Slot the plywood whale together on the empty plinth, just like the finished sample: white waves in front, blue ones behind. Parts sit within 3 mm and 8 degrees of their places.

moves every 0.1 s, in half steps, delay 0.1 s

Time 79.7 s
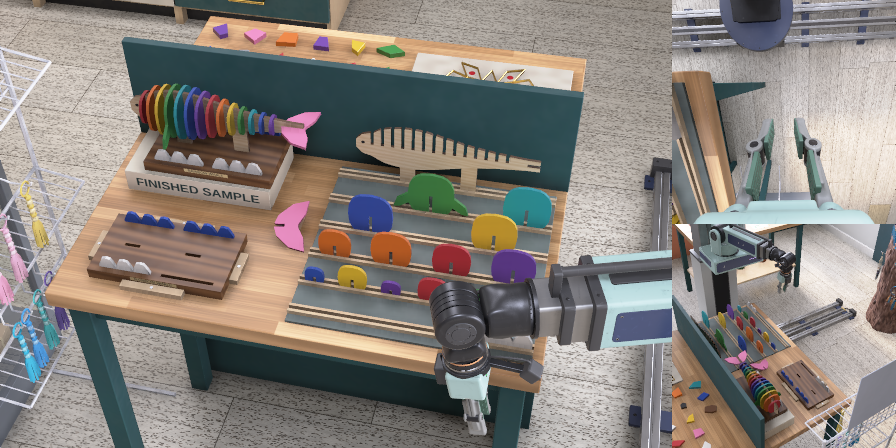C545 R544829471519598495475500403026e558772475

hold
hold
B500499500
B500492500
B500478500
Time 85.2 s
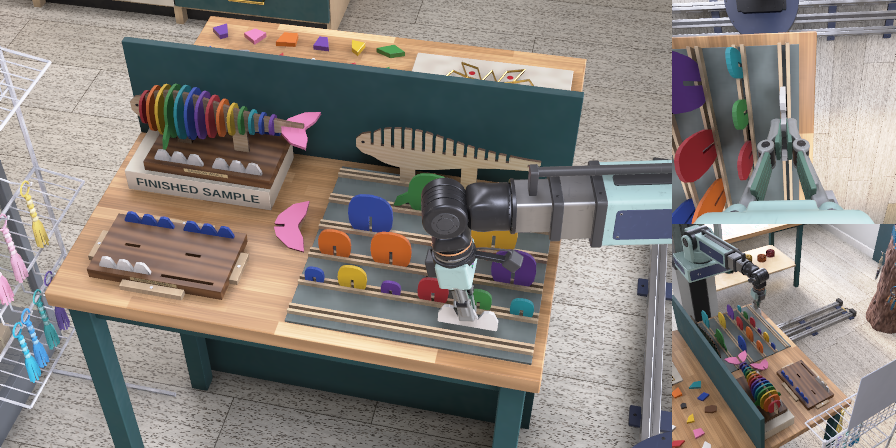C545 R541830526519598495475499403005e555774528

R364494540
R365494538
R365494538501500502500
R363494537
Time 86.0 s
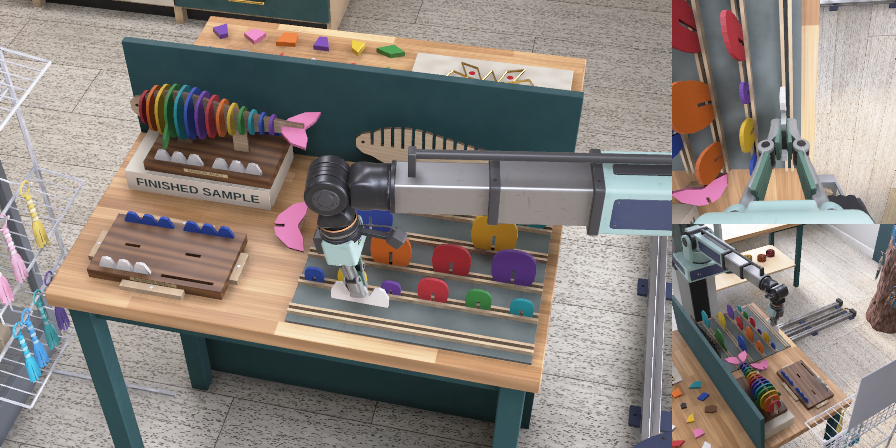C545 R499828538518598495475500403005e511772539

R365494538501500504500
R364494540
R364496540
R362496539
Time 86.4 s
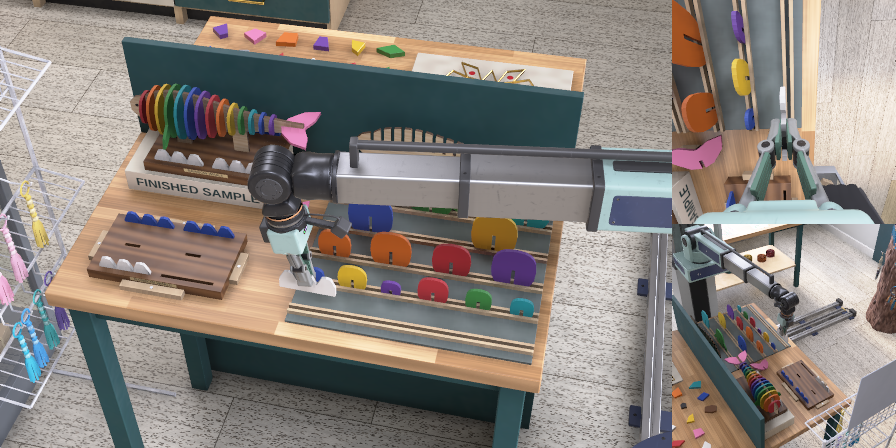C545 R474827545517598496475500403005e489771544

R363496537
R365494538501500502500
R365494538
R365496538
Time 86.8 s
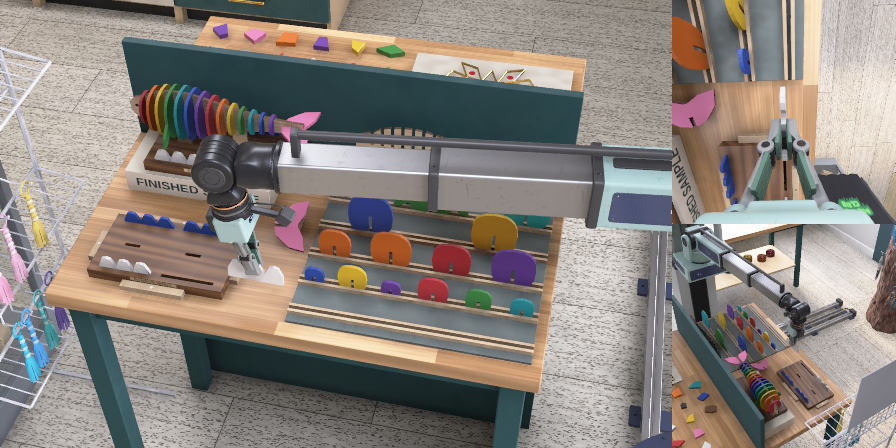C545 R454827551517599496475500403005e467770551

R367502536
R382514534500500502500
R402526527
R437534519
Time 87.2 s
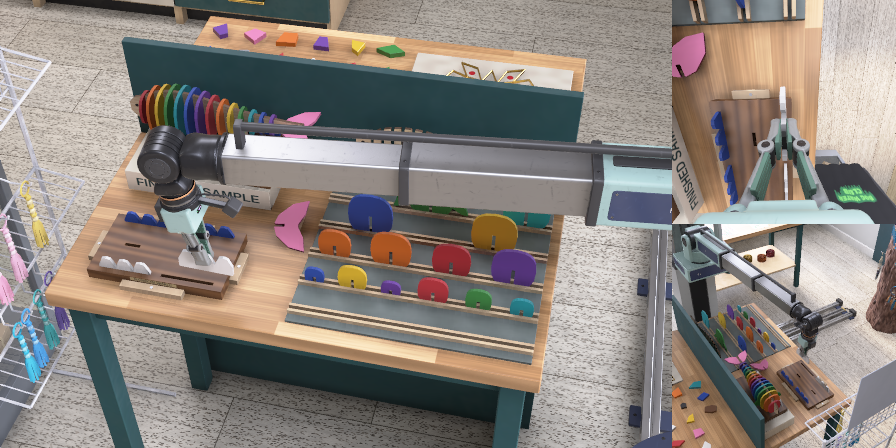C545 R429827558516599496475500403005e445770556

R466536510501500502500
R489528503
R498518501
hold
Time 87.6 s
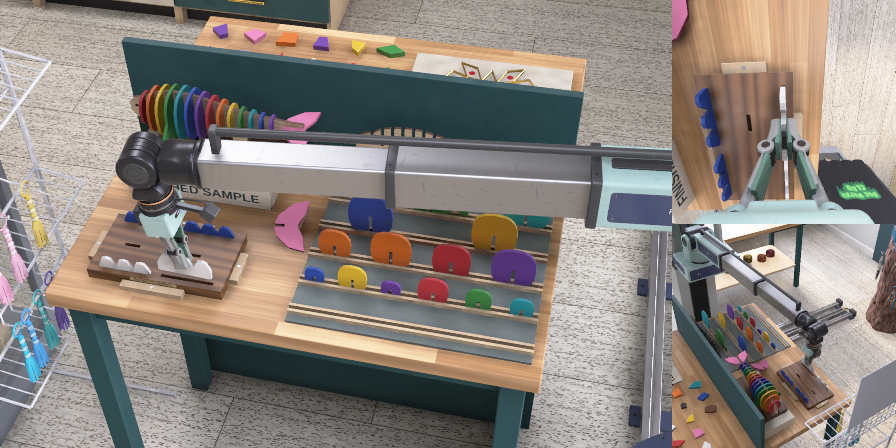C545 R421832560515599496475500403005e437775558

R500504500
hold
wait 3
R500504500
R500510500
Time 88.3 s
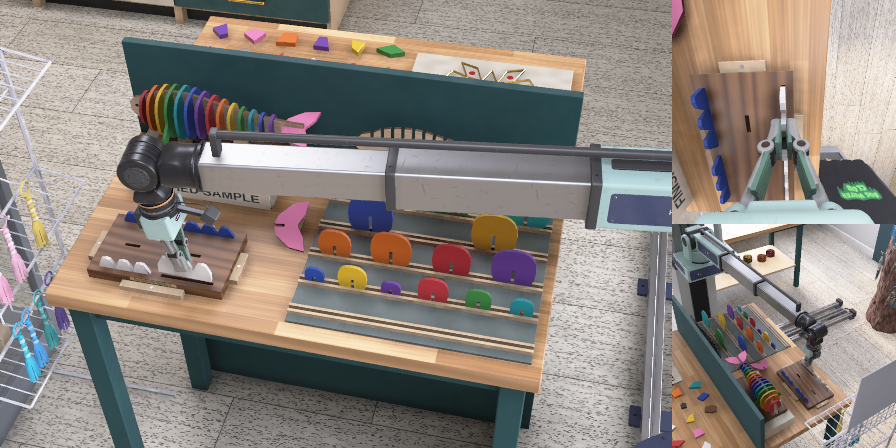C545 R421833560515599497475500403005e438776558

R500514500
R500514500
R502510500
R502508500
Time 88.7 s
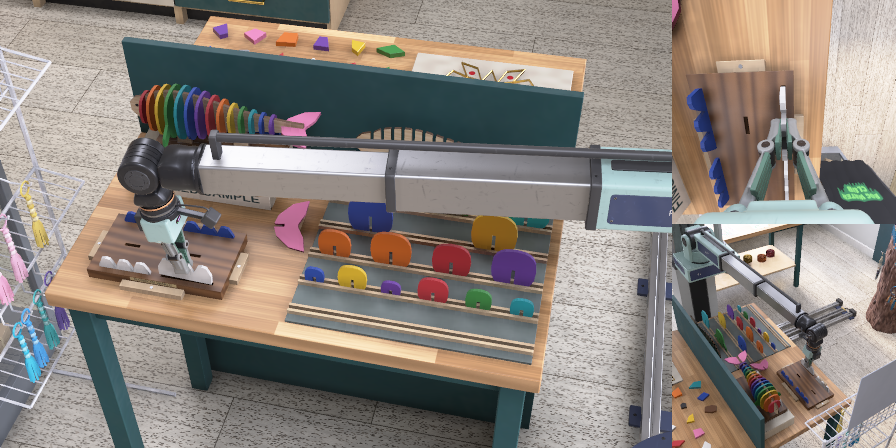C545 R421835560515599497475500403005e438778558

R502508499
R502510499
R500512500499500498500
R500512500
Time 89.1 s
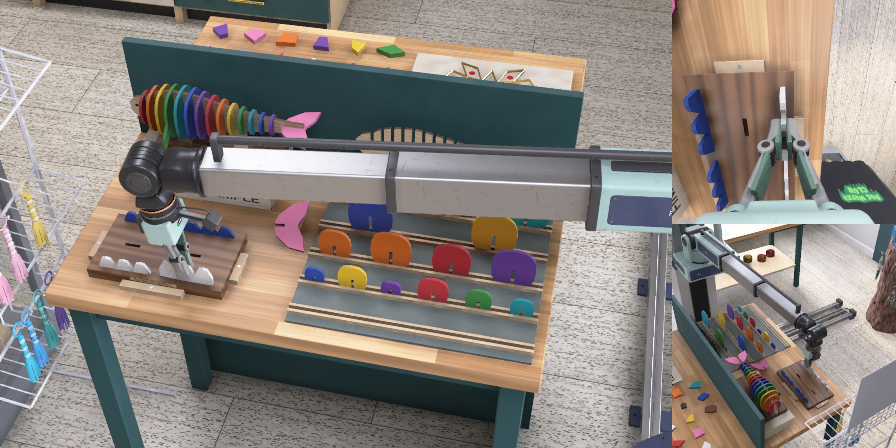C545 R421836560514599497475500403005e438779558

R498516500498500493500
R498516500498500493500
R498516500498500491500
R498514501498500493500
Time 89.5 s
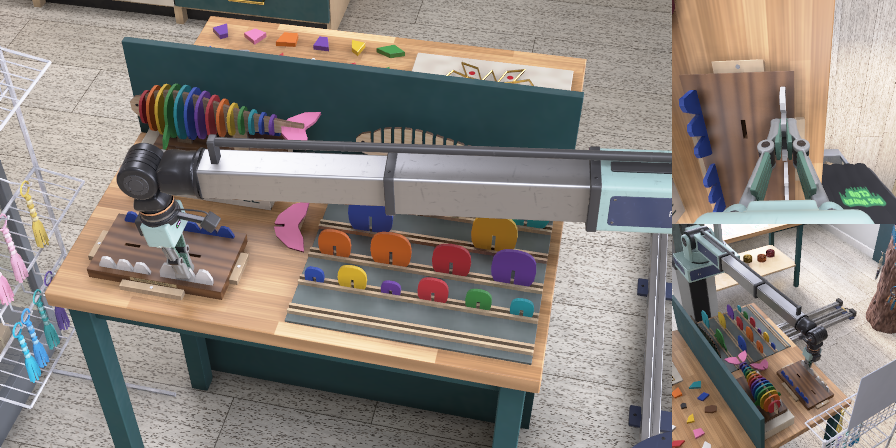C545 R421838560517598496475500403005e436781559

R498512500
R500512500
hold
hold
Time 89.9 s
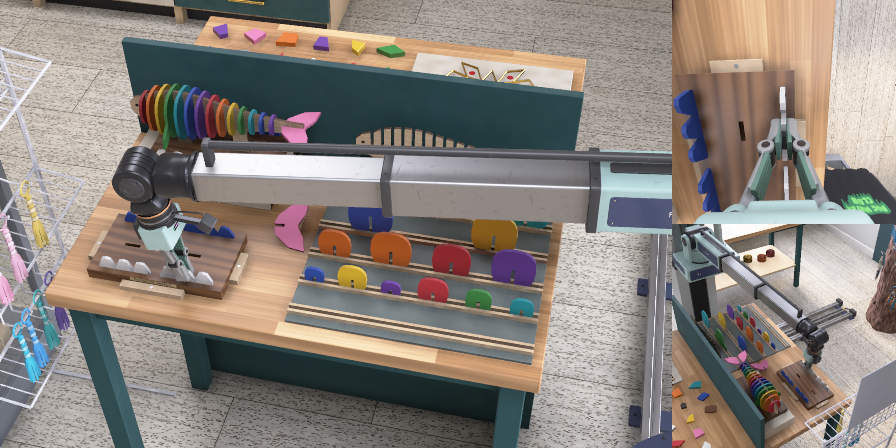C545 R421840560520598495475500403005e434783559

hold
R500500500
hold
hold
hold
R500500500500500500520
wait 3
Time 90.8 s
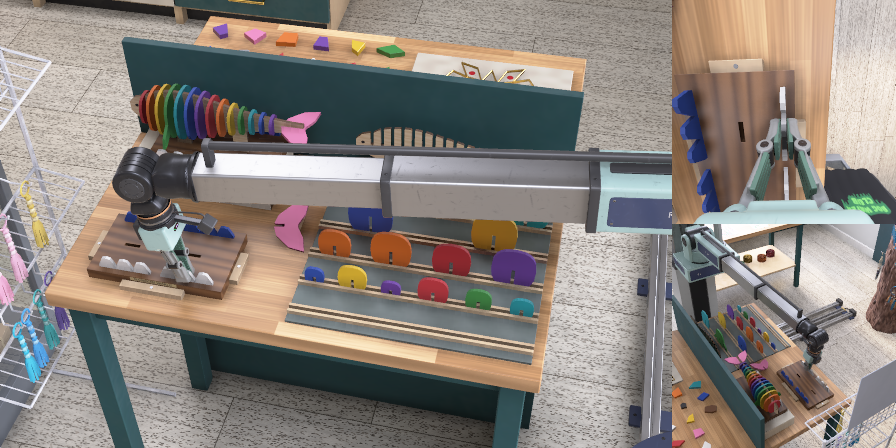C545 R421840560520598495475500403015e434783559

hold
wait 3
R500488500
R502472500
R513446505501500502500
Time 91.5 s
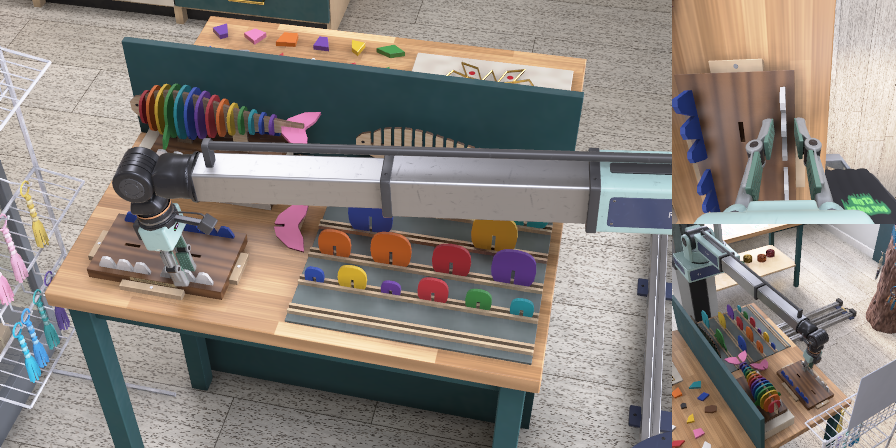C545 R421840560520598495475500403026e434783559

R530428514502500507500
R561426528502500509500
R593436540502500509500
R615448550502500509500
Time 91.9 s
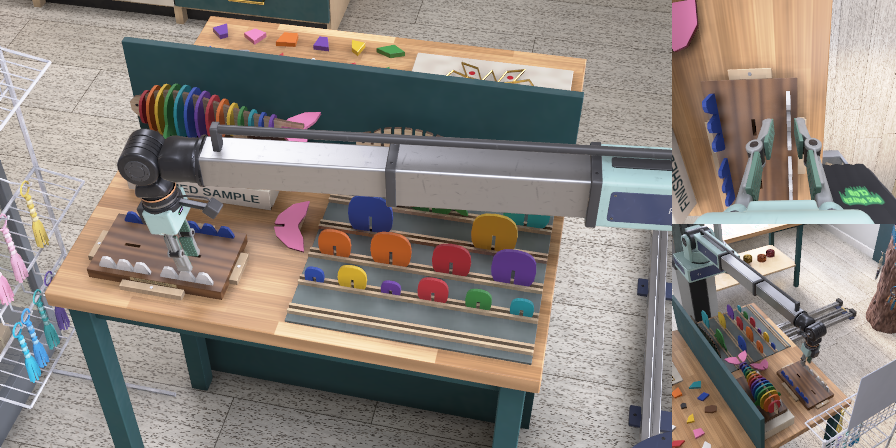C545 R423831561518598495475500403026e440773560

R624458554502500509500
R628462557503500511500
R628464557503500511500
R628464557504500509500
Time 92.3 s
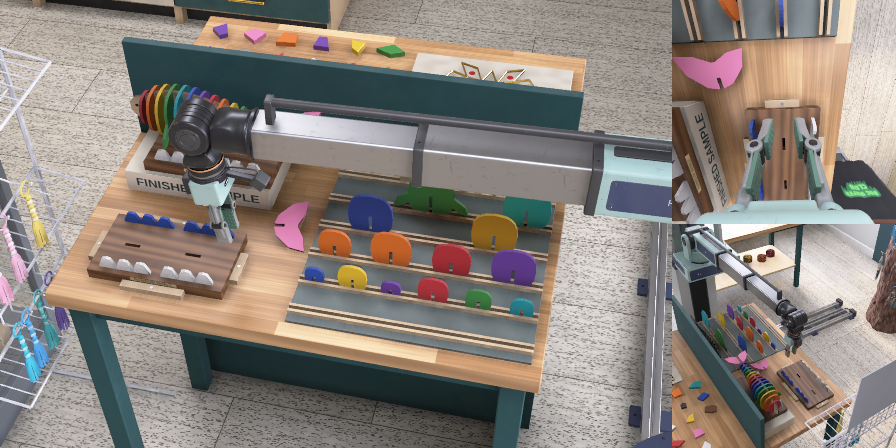C545 R444822570512599497475500403026e462766567

R628464557502500509500
R626466557502500509500
R628464557502500509500
R628464557502500509500
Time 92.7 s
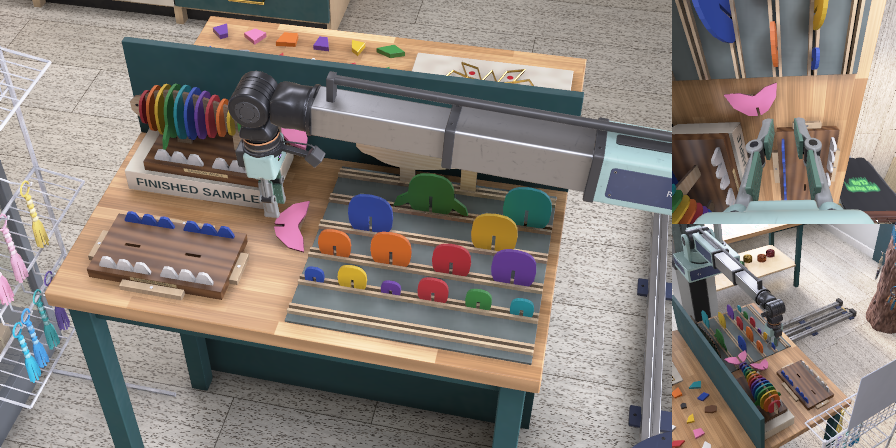C545 R465816580506600498475500403026e486760574

R628464557502500509500
R625464559504500509500
R626464557504500509500
R626464557504500509500
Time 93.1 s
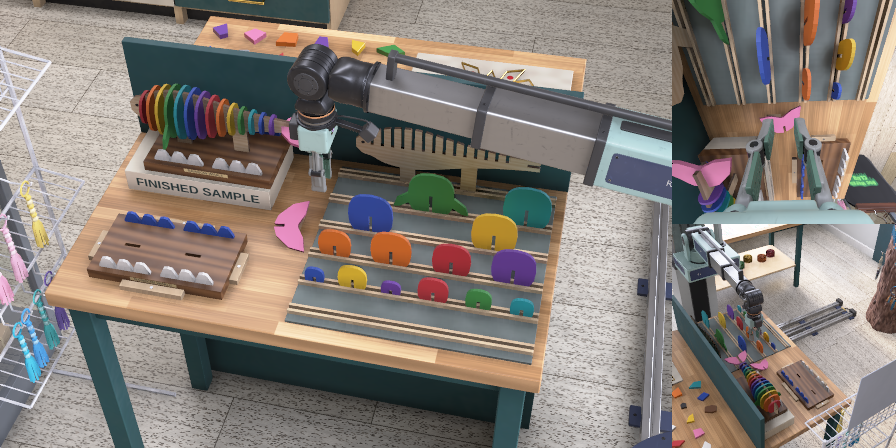C545 R486810589500600499475499403026e510755581

R628466557502500509500
R628464557502500509500
R628464557502500509500
R628466557504500509500
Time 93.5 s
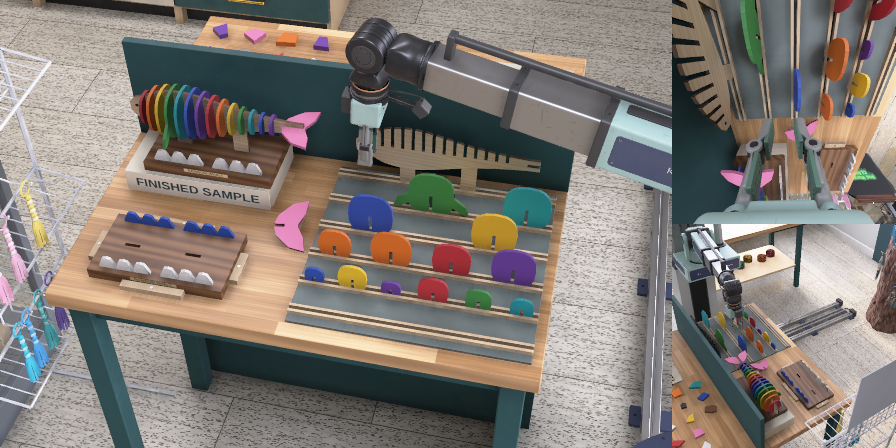C545 R507804599495600501475499403026e533750588

R626470557504500509500
R613486551504500509500
R594502543502500509500
R563520528
